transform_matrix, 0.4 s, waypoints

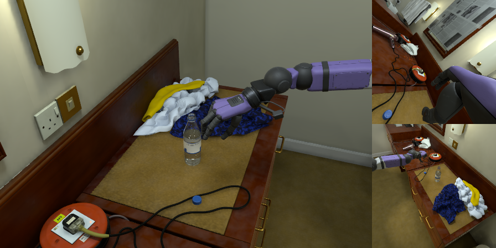R 555 -146 256, 40 -11 -91, 91 15 38, 52, tips 15 13 122, 23 81 123, 6 80 123, -9 31 78, -18 32 70. Base. Camera 798 565 823, -18 -80 -57, -97 24 -3
matrix: -0.099 0.912 0.397 0.555 0.982 0.153 -0.107 -0.146 -0.158 0.380 -0.911 0.256; gripper: 0.052; thumb: 0.015 0.013 0.122; index: 0.023 0.081 0.123; middle: 0.006 0.080 0.123; ring: -0.009 0.031 0.078; little: -0.018 0.032 0.070
base: 0.000 0.000 0.000

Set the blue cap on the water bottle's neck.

matrix: -0.103 0.869 0.483 0.575 0.974 0.186 -0.127 -0.151 -0.200 0.458 -0.866 0.239; gripper: 0.049; thumb: 0.015 0.015 0.122; index: 0.023 0.080 0.123; ring: -0.009 0.032 0.078; little: -0.017 0.032 0.070
